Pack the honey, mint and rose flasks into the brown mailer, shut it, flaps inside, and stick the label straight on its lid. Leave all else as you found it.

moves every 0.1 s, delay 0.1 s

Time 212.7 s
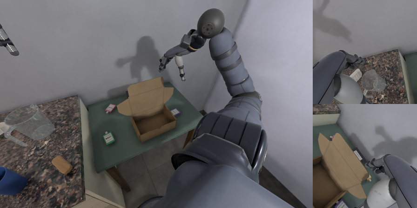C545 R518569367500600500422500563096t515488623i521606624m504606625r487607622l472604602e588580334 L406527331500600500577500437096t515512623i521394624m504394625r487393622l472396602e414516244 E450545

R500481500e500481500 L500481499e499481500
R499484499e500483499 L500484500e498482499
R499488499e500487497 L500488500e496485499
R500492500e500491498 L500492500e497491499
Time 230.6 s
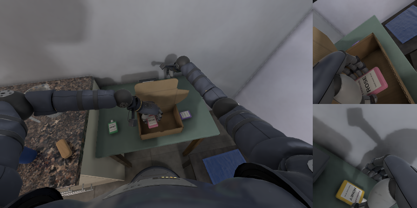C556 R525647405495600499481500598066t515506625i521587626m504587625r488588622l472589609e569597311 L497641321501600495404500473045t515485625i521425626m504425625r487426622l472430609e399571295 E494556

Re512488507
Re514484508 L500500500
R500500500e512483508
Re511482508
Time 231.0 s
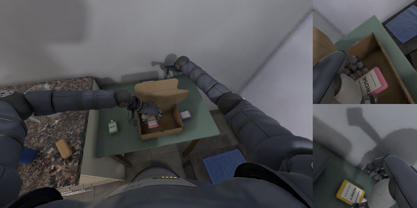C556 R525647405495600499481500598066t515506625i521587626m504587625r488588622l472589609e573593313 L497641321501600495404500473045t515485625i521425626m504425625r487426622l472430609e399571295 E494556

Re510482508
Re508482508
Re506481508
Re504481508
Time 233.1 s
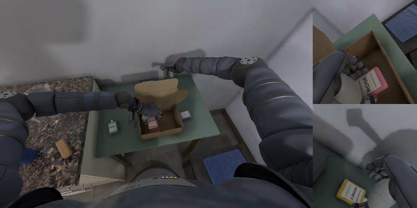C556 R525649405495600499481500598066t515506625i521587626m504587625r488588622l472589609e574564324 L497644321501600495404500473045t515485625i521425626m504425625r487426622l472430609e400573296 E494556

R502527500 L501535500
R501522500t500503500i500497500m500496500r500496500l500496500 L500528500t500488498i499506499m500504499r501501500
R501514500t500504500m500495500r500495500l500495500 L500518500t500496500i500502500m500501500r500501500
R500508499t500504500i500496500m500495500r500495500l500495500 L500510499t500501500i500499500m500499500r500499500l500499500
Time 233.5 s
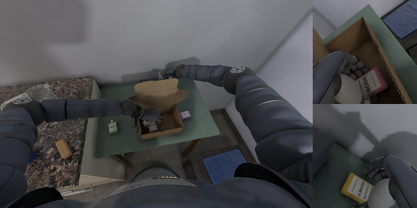C556 R526660405495600499482500598064t515507625i521586626m504586625r488587622l473588609e570572323 L497659321501600495404500473045t515485625i521425626m504425625r488426622l472430609e404580294 E494556

R500503500t500504500i500496500m500495500r500495500l500495500 L500504500t500502500i500498500m500498500r500498500l500497500
R500501500t500504500i500496500m500495500r500495500l500495500 Lt500503500i500497500m500496500r500496500l500496500
Rt500504500i500496500m500495500r500495500l500495500 Lt500504500i500496500m500496500r500495500l500495500
Rt500504500i500495500m500495500r500495500l500495500 Lt500504500i500493500m500493500r500493500l500488500
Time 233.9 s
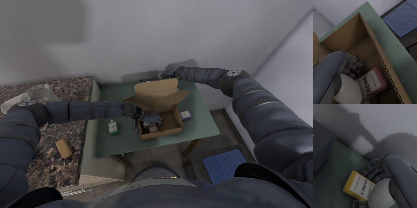C556 R526663405495600499482500598053t515512625i521581626m504580625r488580622l473581609e569574323 L497662321501600495404500473050t515488625i521423626m504423626r488423622l472427609e404582294 E494556

Rt500504500i500495500m500495500r500495500l500495500 Lt500502500
Rt500499500i500494500m500499500r500495500l500495500 Lt500500499m500497500l501493500
Ri500494500r500495500l500495500 Lt500499500l501497500
Rt500506499i500498499m500498499r500499500l500498500 Lr500499500l500499500
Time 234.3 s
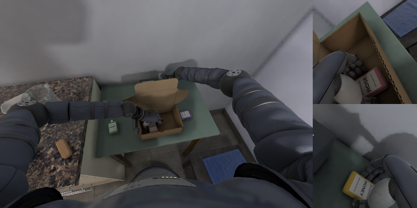C556 R526663405495600499482500598047t515513625i521576626m504576626r488575622l472574609e569574323 L497662321501600495404500473060t515491625i521416626m504416626r488417622l472415609e404582294 E494556

R500498500t500514498i500497499m500497499r500499500 L500499499
R500493500t501519497i500495499m500496499r500499499 L500493499
R500486499t500516498i500493499e506486503 L500485500
R503476495500497500500t500516498i500491499m500495499l500499500 L499471500
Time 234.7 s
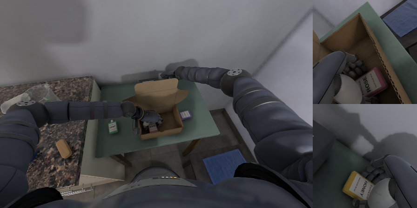C556 R526661405495600499482500598045t516515624i521575625m504575625r487574622l472572609e570573323 L497660321501600495404500473059t515490625i521416626m504416626r488416622l472414609e404581294 E494556

R506466491499493501500 L498459499t500503500i500497500m500496500r500497500l500497500e489476503
R511459484498488503500r500498500 L490456495499501500500
R514456477497484504500 L481459490498501499500r500497500
R516456472497483504500 L467470486498500499500
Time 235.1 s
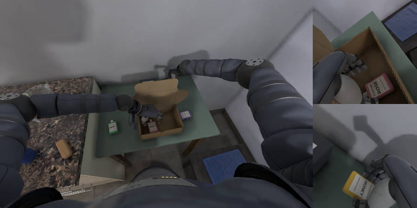C556 R528648401493600497472501596045t516515624i521575626m504575625r487574622l472571609e582563323 L495645320502600495404500474064t515492625i521414626m504413626r488414622l472411609e399572294 E494556

R515457469497483504500 L456482485
R515459466497482504500e542483478 L449493487499499500500
R515460464497482503500 L447499491l500499500
R516463463497483503500 L447505495499498500500
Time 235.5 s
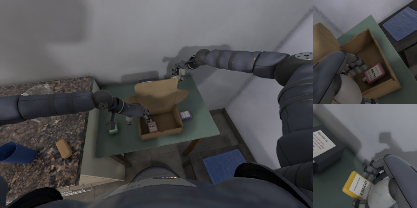C556 R536628386489599491446502584045t516515624i521575626m504575625r487574622l472571609e606552312 L475637314503600493404501473065t515493625i521413626m504413626r487412622l472411609e380564277 E494556

R516465461497483503500 L448510500499497500500
R515468459498483503500 L449516506500497501500
R513471456498483503500 L452520509501497501500
R510475453498482502500e524494473 L458524512501497501500e495503488
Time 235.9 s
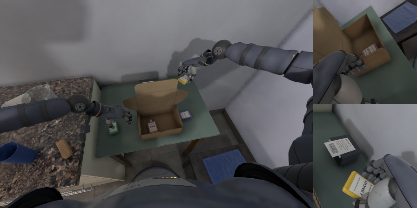C556 R543614369488598485427501568045t516515624i521575626m504575625r487574622l472571609e619550300 L452642315503600493405501469065t515493625i521413626m504413626r487412622l472411609e372564263 E494556

R508480451499482502500e521493474 L466526514501498501500
R504487451499481502500 L478520511501499501500
R499495450499481501500 L489512506501499501500
R492507452500481501500t499515498 L496506502
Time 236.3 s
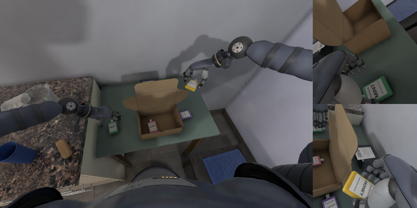C556 R546605350490598482413499549045t516515624i521575626m504575625r487574622l472571609e626548292 L440650319502600494406500466065t515493625i521413626m504413626r487412622l472411609e372565261 E494556

R485517457502481501500 L499502500
R478527464502482500500
R472534471503483500500
R468538480504484500500e484511523
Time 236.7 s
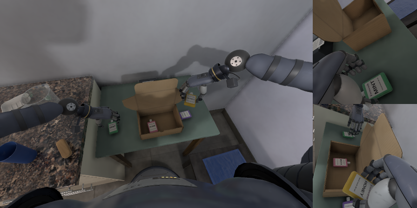C556 R540612332494598483403498523045t515515624i521575626m504575625r487574622l472571609e628551290 L438651320502600495406500466065t515493625i521413626m504413626r487412622l472411609e371566262 E494556

R467540487505485499500e477513529
R466541493505486499500e471516532
R467540496505486499500
R473533499505488499500
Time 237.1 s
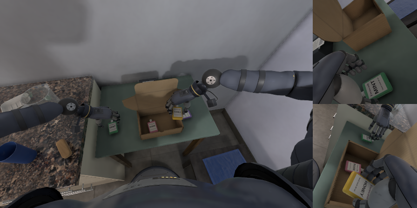C556 R526630325499599489400499499045t515515624i521575626m504575625r487574622l472571609e618557301 L438651320502600495406500466065t515493625i521413626m504413626r487412622l472411609e372565262 E494556

R480524500505492500500
R489512500503496500500
R497503500
hold
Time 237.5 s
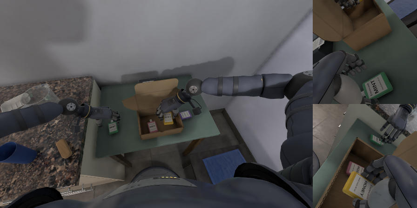C556 R517641325501600495401500486045t515515624i521575626m504575625r487574622l472571609e609563309 L439652319502600495406500466065t515493625i521413626m504413626r487412622l472411609e372565261 E494556

hold
R500508500 L500506500
R500518500 L500513500
R500529499 L501519500
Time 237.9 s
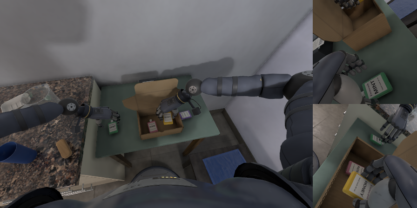C556 R517642325501600495401500486045t515515624i521575626m504575625r487574622l472571609e608564309 L438652320502600495406500466065t515493625i521413626m504413626r487412622l472411609e372566262 E494556

R500536500e491517502 L501522500t500497500i500503500m500504500r500504500l500502500
R501535500e491515502 L501519500t500496500i500504500m500505500r500505500l500503500
R500528500t500512499i500494499m500496499 L500513500m500505500r500505500l500502500
R500518500t500504500i500498500m500499500r500499500 L500506500t500497500i500504500m500505500r500505500l500499499
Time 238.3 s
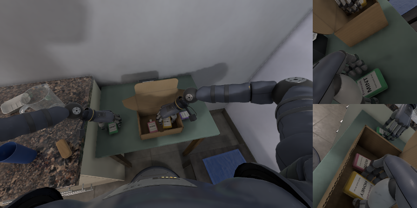C556 R517656325501600495401500486045t515515624i521575626m504575625r487574622l472571609e605571309 L439661319502600495406500466060t515491625i521416626m504416626r488416622l473415610e374570264 E494556

R500510500t500499500i500501500m500501500r500501500l500501500 Lt500497500i500504500m500505500r500505500l499497498
R500504500t500498500i500502500m500502500r500503500l500503500 Lt500497500i500504500m500505500r500505500l499496498
Rt500497500i500503500m500504500r500504500l500504500 Lt500496500i500505500m500505500r500505500l499492498
Rt500496500i500504500m500504500r500505500l500505500 Lt500496500i500505500m500506500r500505500l499492498
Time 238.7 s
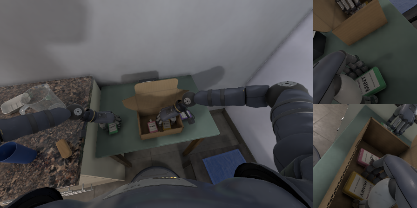C556 R517662325501600495401500486048t515513625i521576626m504576625r487576622l472572609e603574309 L439663319502600495406500466051t515487625i521421626m504422626r488422622l473418611e374571264 E494556

Ri500507500m500506500r500507500l500512500 Lt500501500i500506500m500506500r500505500
Rt500499500m500505500 Li500506500m500500499r500505500
Lt500494499i500502499m500501499r500501500
R501499500 L500499500t500486498i500502499m500502499r500501500
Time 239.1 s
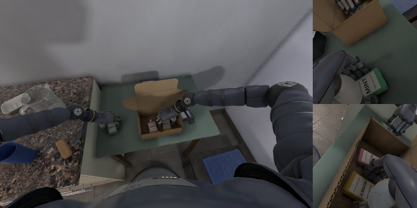C556 R517662325501600495401500486058t515509625i521583626m504582625r487583622l472584609e603574309 L439663319502600495406500466048t516489625i521427626m504426626r488427622l472410609e374571264 E494556

R500493500 L500494500t500481497i500505498m500504499
R500485500 L501486499t500484498i500507499
R500471499 L505476497i500508499m500505499r500503499
R501460500501498501500t500502500i500501500r500499500 L512467494
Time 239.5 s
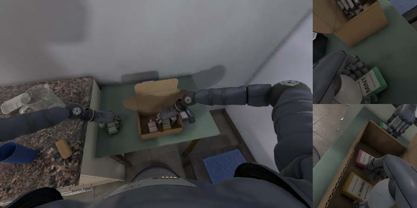C556 R517659325501600495401500486059t515510625i521584626m504584625r487584622l472586609e604573309 L439660319502600495406500466045t516485624i521425625m504426625r487426622l472410609e373570263 E494556

R504456502502494503500t500501500i500499500m500499500e513479496 L524464490501501500500t499485498e496483500
R508457504502490505500e514482494 L535467488501502499500e500485507
R512460507503487506500 L543472489501503499500
R514463509505484507500 L548478492500503500500
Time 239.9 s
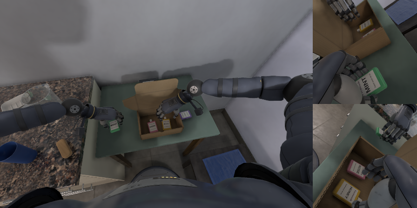C556 R519640326497600497403497478057t515511625i521583626m504583625r487583622l472586609e610564308 L449645316502600496406501467045t516486624i521426625m504426625r487427622l472410609e372563264 E494556

R516465510506483507500 L552484496500502500500
R518467511505484506500 L553488501500502499500
R520469512506484506500 L553492505
R520472512506483505500e507490495 L552496508499501500500e535508540
